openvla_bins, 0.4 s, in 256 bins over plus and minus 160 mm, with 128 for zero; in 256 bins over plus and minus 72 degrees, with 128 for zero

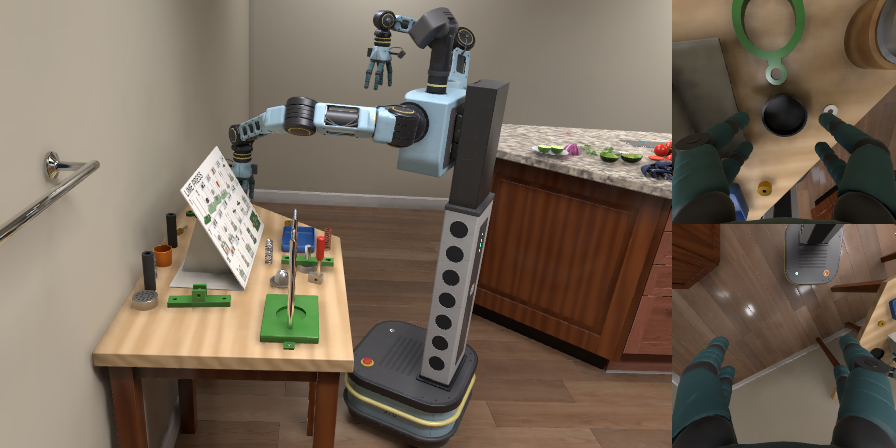R 157 -518 1938, -6 92 39, -47 32 -83, 112, tips 19 -66 131, 19 66 131, -19 66 131, -19 -66 131. L -315 -85 1770, -6 92 39, 9 -38 92, 71, tips 19 44 131, 19 -44 131, -19 -44 131, -19 44 131. Base. Camera 1455, 6 -92 -39

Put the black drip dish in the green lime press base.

128 128 128 128 128 128 255 128 128 128 128 128 128 128 128 128 128 128 128 128 129 128 128 128 128 164 128 128 128 128 128 128 128 128 128 128 128 128 128 128 128
